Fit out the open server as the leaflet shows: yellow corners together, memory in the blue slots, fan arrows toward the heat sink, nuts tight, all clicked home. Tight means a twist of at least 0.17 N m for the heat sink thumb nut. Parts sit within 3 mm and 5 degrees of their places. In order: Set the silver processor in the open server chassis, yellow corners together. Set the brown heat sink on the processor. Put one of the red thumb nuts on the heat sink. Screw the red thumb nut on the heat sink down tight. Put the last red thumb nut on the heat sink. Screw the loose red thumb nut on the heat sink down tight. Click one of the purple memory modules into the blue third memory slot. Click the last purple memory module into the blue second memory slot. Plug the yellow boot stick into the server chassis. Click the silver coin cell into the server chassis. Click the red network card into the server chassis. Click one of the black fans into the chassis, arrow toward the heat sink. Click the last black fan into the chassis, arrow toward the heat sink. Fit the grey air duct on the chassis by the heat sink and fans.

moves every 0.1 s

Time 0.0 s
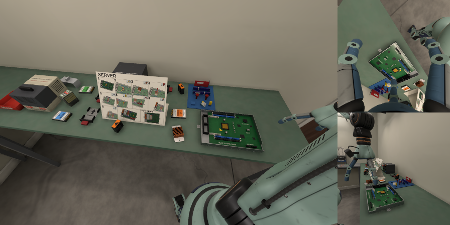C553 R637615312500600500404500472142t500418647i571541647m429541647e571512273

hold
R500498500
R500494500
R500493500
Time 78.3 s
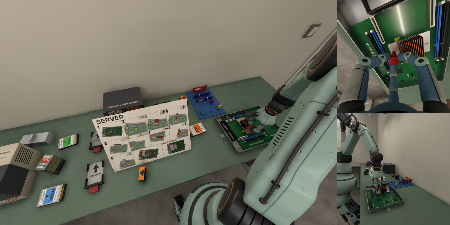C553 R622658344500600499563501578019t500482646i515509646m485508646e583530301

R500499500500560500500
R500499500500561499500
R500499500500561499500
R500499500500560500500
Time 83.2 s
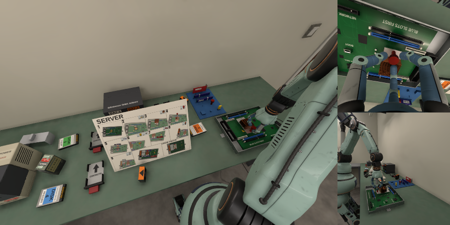C553 R622657344499600500401499485032t500476646i520512646m479512647e583530301

R500500500500445500500
R500500500500465500500
R500500500500487500500
hold
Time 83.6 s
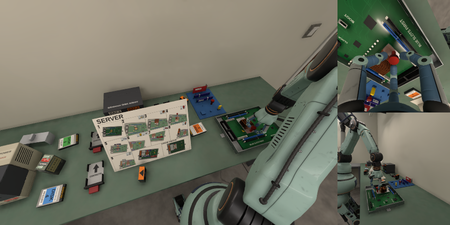C553 R622657344500600499416499445032t500476646i520512646m479512647e583530301

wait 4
R500501500
hold
hold
hold
Rt500504500i496498500m504498500
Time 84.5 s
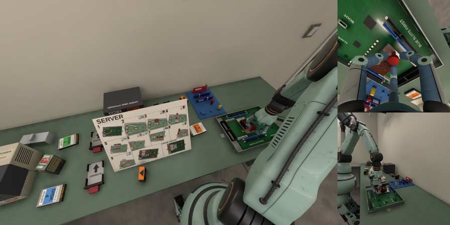C553 R622657344500600500416499445032t500476646i520512646m479512647e583530301

hold
Rm504498500
R500500500500505500500t500504500i496498500m505497500
R499500500500525500500i496498500
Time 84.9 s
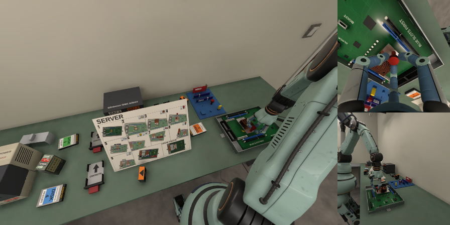C553 R622657344500600500415499448023t500480646i517510646m483510647e583530301

R500500500500547499500t500504501i501500500m501500500
R500500500500558499500t500503499i495498498m505497498
R500501500500561500500t500508496i488494494m511492493
R500501500500560500500t500512493i481491490m517488489
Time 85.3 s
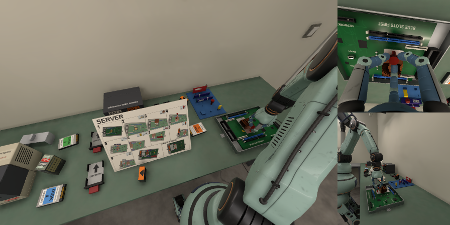C553 R622657344500600500403500523021t500481647i516509646m485510647e583530301

R500500500500560500500t500513493i482491490m517488489
R500500500500561500500
R500499500500561500500m517490490
R500499500500561500500
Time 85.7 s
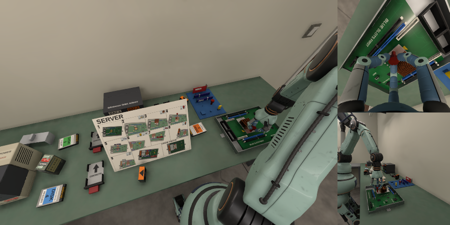C553 R622658344500600499458501591019t500482646i515509646m485509646e583530301

R500499500500560499500i484491491
R500499500500560499500
R500499500500560500500
R500499500501560500500
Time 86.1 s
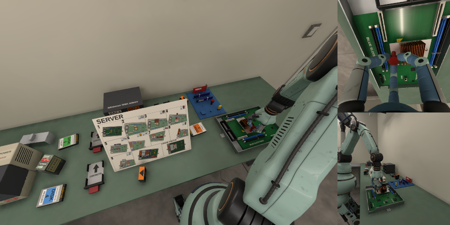C553 R622658344500600499544501590019t500482646i515509646m485509646e583530302

R500499500500560499500
R499499500500560500500
R499499500500560500500
R500499500500560500500
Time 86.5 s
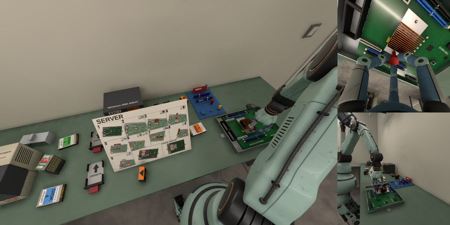C553 R622658344500600499598501522019t500482646i515509646m485509646e583530302

R499499500500560499500
R499499500500561499500
R500499500500561500500
R500499500501560500500
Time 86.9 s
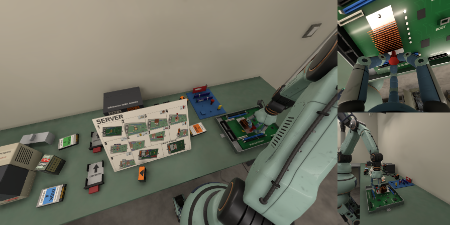C553 R622658344500600499578500437019t500482646i515509646m485509646e583530302

R499499500500560499500
R499499501500560499500
R500499501500561500500
R500499500500560500500
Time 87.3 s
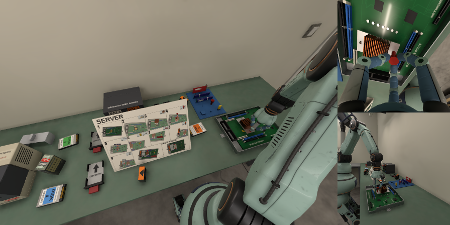C553 R622658344500600499500499400019t500482646i515509646m485509646e583530302

R500499500500557500500
R500499500500535499500
hold
hold
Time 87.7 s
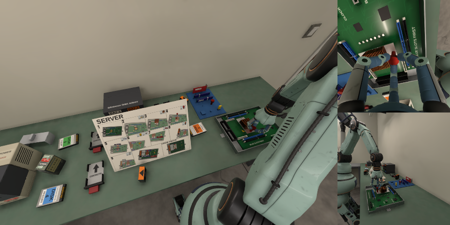C553 R622658344500600499448500415019t500482646i515509646m485509646e583530302

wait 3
R500498501
hold
hold
Rt500506498i491495496m508494496
R500498500500496500500t500499500i500499500m500499500
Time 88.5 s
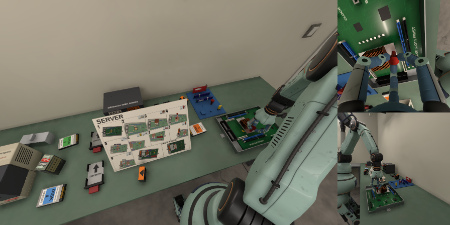C553 R622658344500600499449499414020t500482646i516509646m485509647e583530302

R500498500500475500500t500498500i502501500m498501500
R500499500500453501500t500496500i504502500m497502500
R500500500500443501500
R500500500500440500500t500498500
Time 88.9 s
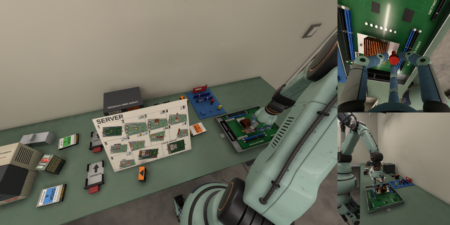C553 R622657344500600499503499400027t500478646i519511647m482510647e583530301

R500500500500439500500t500499500i502501500m498502500
R500500500500440501500t500499500m498501500
R500501500500439501500m498501500
R500500500500440500500t500499501
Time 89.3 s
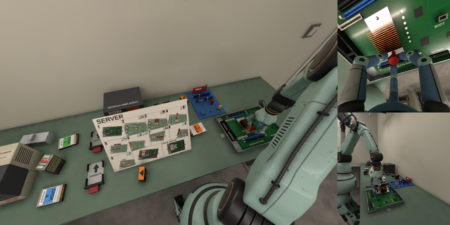C553 R622657344500600500587500450031t500477646i520512647m480512647e583530301

R500500500500440500500
R500500500500440500500t500499500
R500500500500440500500
R500500500500440501500
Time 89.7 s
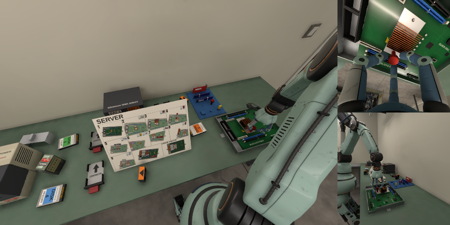C553 R622657344500600500593500536032t500476646i521512647m479512647e583530301

R500500500499439501500
R500500500499440500500
R500500500500440500500
R500500500500439500500
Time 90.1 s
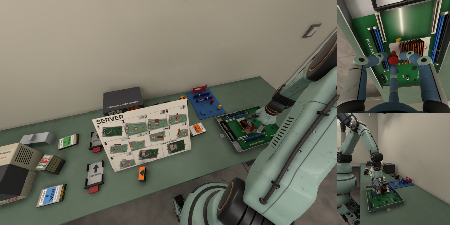C553 R622657344500600500529500596032t500476646i521512647m479512647e583530301

R500500500500440500500
R500500500500440501500
R500500500500439501500
R500500500500439500500
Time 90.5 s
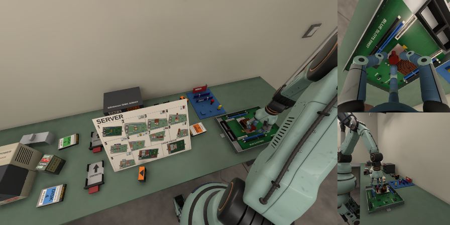C553 R622657344499600500444500583032t500476646i521512647m479512647e583530301

R500500500500440500500
R500500500500440500500
R500500500500440500500
R500500500500440500500
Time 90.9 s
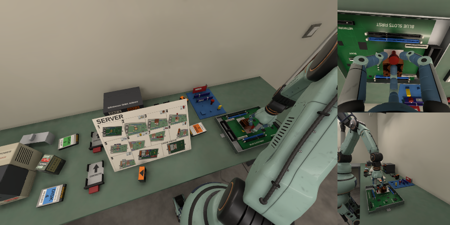C553 R622657344500600500402500518032t500476646i521512647m479512647e583530301

R500500500500441500500
R500500500500443500500
R500500500500465500500
R500500500500487500500
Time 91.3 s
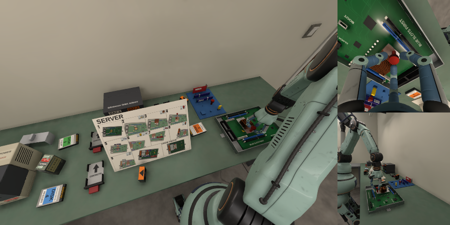C553 R622657344500600500415500447032t500476646i521512647m479512647e583530301

hold
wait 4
R500501500
hold
hold
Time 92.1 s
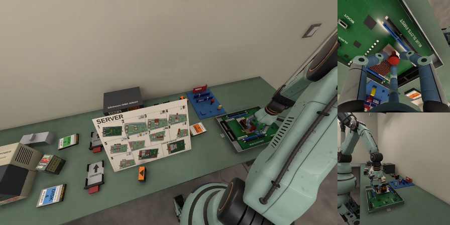C553 R622658344500600500416500446032t500476646i521512647m479512647e583530301

hold
Rt500504500i496497500m505497500
hold
R500500499t500504500i495498500m505497500
R499500499500504500500t500504501i495498500m505497500
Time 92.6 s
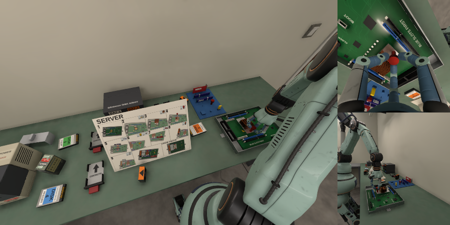C553 R622658344500600500416500446024t500480646i517510647m483510647e583530301

R500500500500525500500t500504501i495498500m501499500
R500500500500547500500t500501500i498499499m503499499
R500500500500558500500t500506496i491496495m509494495
R500500500500560500500t500511494i485492491m516490491
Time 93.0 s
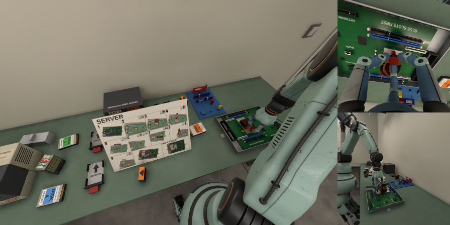C553 R622658344500600500401500511020t500481647i516509647m485509647e583530301

R500500500500560500500t500514492i481490489m519488488
R500500500500560499500t500513494m518489489
R500499500500560499500t500513494i483491490
R500499500500560500500
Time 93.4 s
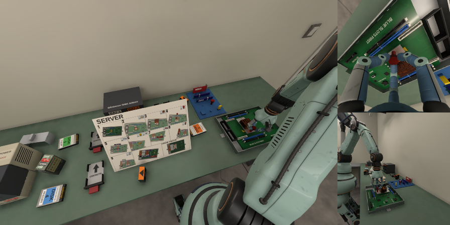C553 R622658344500600500447500585019t500482646i515508646m485509647e583530301

R500499499500560500500
R500499499500560500500
R500499500500560500500
R500499499500561500500
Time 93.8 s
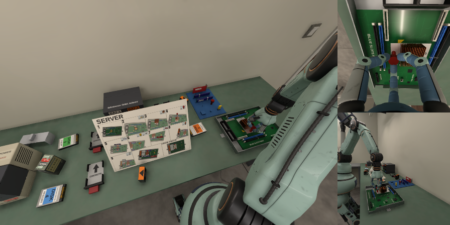C553 R622658344500600499533501594019t500482646i515508646m485509647e583530301

R500499499500561500500
R499499500500560500500
R499499500500559499500
R499499499500559499500
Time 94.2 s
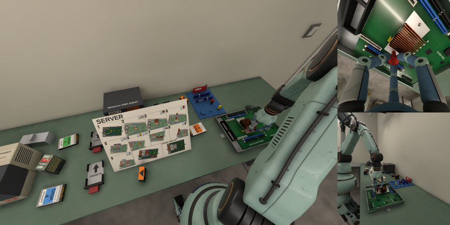C553 R622658344500600499594500533019t500482646i515509646m485509647e583530302

R499499500501560500500
R500499500501561500500
R500499500500560500500
R499499500500559500500
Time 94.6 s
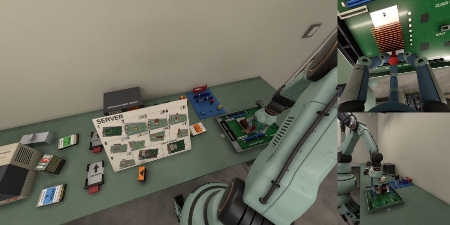C553 R622658344500600499585500447019t500482646i515509646m485509647e583530301

R499499500500560499500
R499499500500560499500
R500499500500561500500
R500499500500560500500
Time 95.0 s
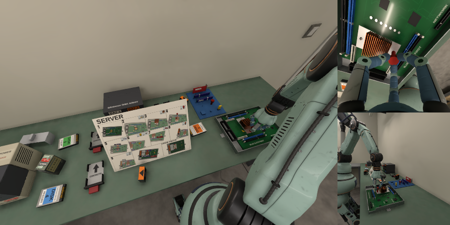C553 R622658344500600499511499401019t500482646i515508646m485509647e583530301

R500499500500560500500
R500499500500556499500
R500499500500536499500
hold
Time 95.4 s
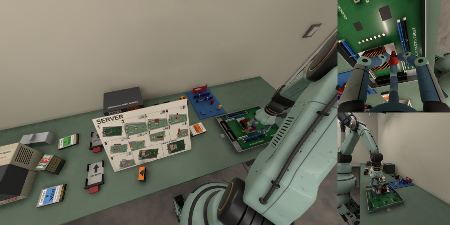C553 R622658344500600499450499413019t500482646i515508646m485509647e583530301

R500499500500502500500
hold
Rt500510496i486493493m513491493
Rt500503499i495498498m505497498
R500499500500496500500t500499500i501500500m499501500
R500499500500475500500t500497500i503502500m497502500
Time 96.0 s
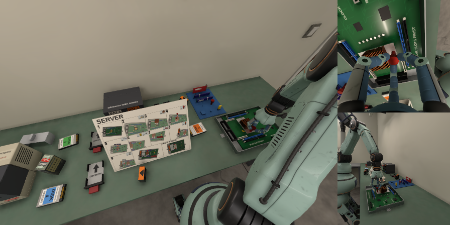C553 R622658344500600499449499414020t500481646i516509647m485509647e583530301

R500499500500453500500t500495500i504502500m496502500
R500500500500442501500
R500500500500440501500t500498500i503501500m497502500
R500500500500440500500i502501500
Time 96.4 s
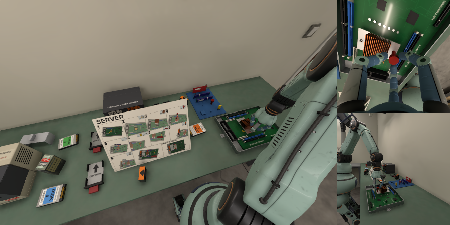C553 R622657344500600499527500404029t500477647i520511647m481511647e583530301

R500500500500441500500
R500500500500440500500t500499500
R500500500500439500500
R500500500500439501500
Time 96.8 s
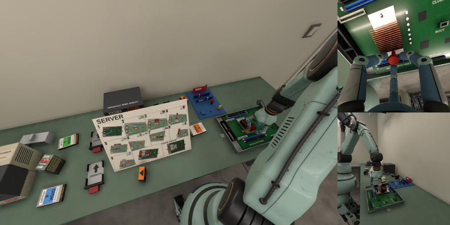C553 R622657344500600500592500461032t500476646i521512647m479512647e583530301

R500500500499440501500
R500501500500440500500
R500500500500440500500
R500500500500441500500
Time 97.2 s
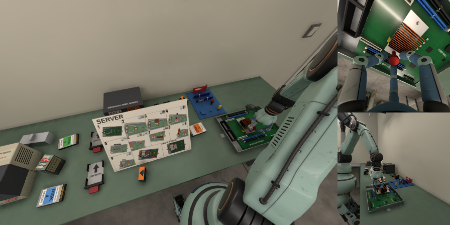C553 R622658344500600500588500547032t500476647i521512647m479512647e583530301

R500500500500440500500
R500500500500440501500
R500500500499440501500
R500500500499439500500
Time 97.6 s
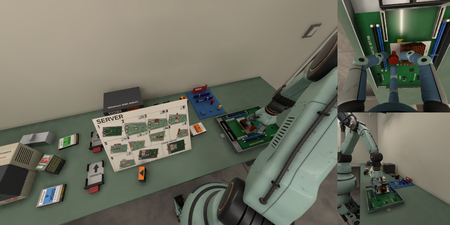C553 R622658344500600499518501598032t500476647i521512647m479512647e583530301

R500500500500440500500
R500500500500439500500
R500500500500440500500
R500500500500440500500
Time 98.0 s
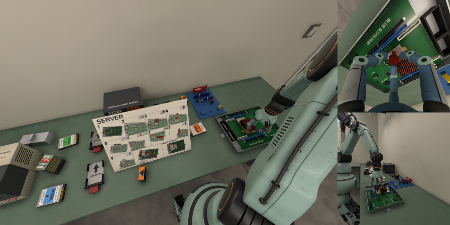C553 R622658344500600499434500575032t500476647i521512647m479512647e583530301

R500500500500441500500
R500500500500440500500
R500500500500439500500
R500500500499440500500
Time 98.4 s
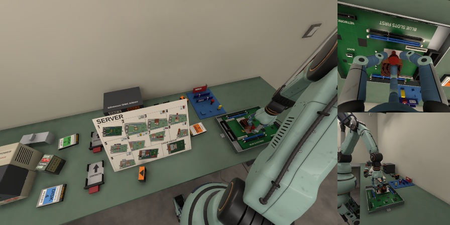C553 R622658344500600500400500495032t500476647i521512647m479512647e583530301

R500500500499445500500
R500500500500464501500
hold
R500500500500498500500
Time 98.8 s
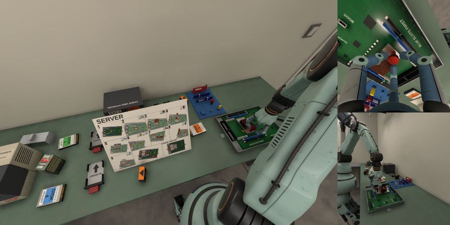C553 R622658344500600500416499445032t500476647i521512647m479512647e583530301

hold
Rt500505500i495498500m505497500
hold
Rt500505500i495498500m505497500
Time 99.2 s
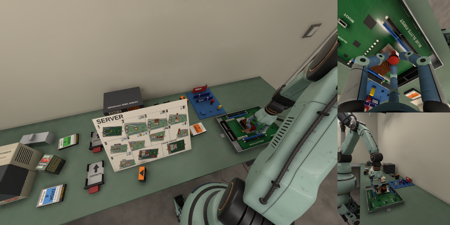C553 R622658344500600499417499445025t500479647i518511647m482510647e583530301

Rt500505500i495497500m505497500
R500500500500504500500t500505500i495497500m505497500
R500500500500524500500t500505498i493496497m508495496
R500500500500545500500t500514492i481489488m519489487
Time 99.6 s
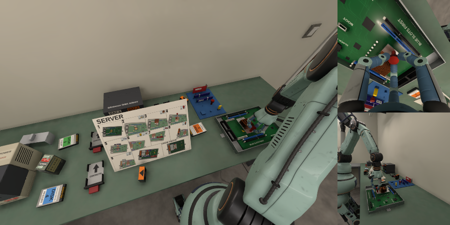C553 R622657344500600499413500450021t500482647i516509648m485509648e583530301

R500501500500554499500t500523486i471484478m529483477
R500500500500555499500t500524485i470483476m530482476
R500499500500556500500i470484477m529482477
R500499500500557500500
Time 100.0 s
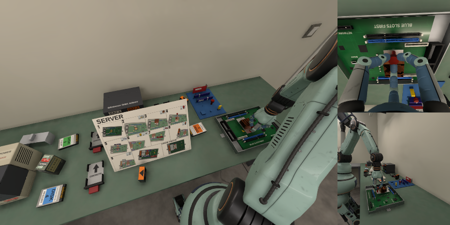C553 R622658344500600499407500537017t500483646i515508646m486508646e583530302

R500499500500557500500i471484478
R500499500500555500500t500523487
R500499500500557499500
R499499500500556499500
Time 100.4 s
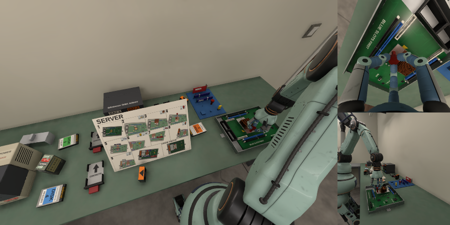C553 R622658344500600499456500590017t500483646i515508646m486508646e583531302

R499499500501556500500
R500499500501556500500
R499499500500556500500
R499499500500556500500
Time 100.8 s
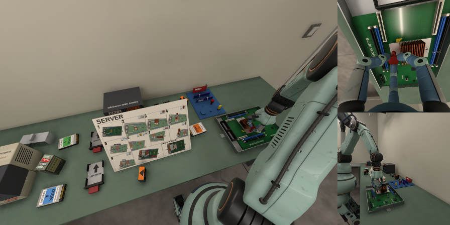C553 R622658344500600500546500589017t500483646i514508646m486508646e583530301

R499499500500556500500
R499499500500554500500
R499499500500545500500
R499499500500535500500
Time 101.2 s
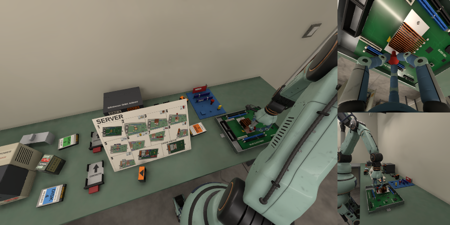C553 R622658344500600500592500538017t500483646i515508646m486509646e583530302

R499499500500529500500
R499499501500526500500
R499499501500520500500i469486478m527480478
R499499501500514500500
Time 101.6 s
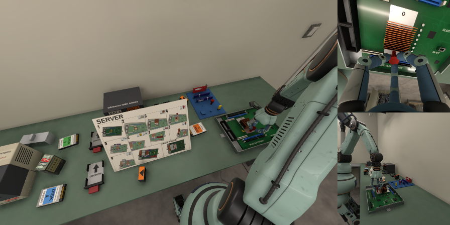C553 R622658344500600499600500495018t500483646i516507646m487510646e583530302

R499499501500510500500
R499499501500509500500i468487478m526479478
R499499501500509500500
R500499501500510500500
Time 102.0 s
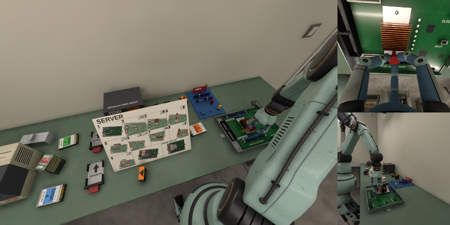C553 R622658344500600499598500481018t500483646i516507646m487510646e583530302

R500499501500510500500
R499498501500509500500
R499498501500509500500
R499499500500509500500
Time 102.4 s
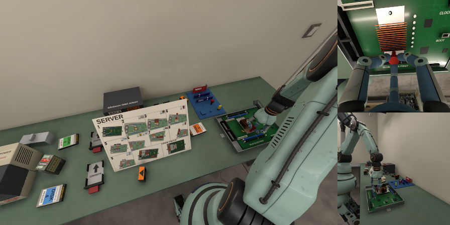C553 R622658344500600499594500467018t500483646i515508646m486509646e583531302

R499499500500509499500
R500498501500511500500i468486477m527479478
R500498501500517500500
R500499500500524500500
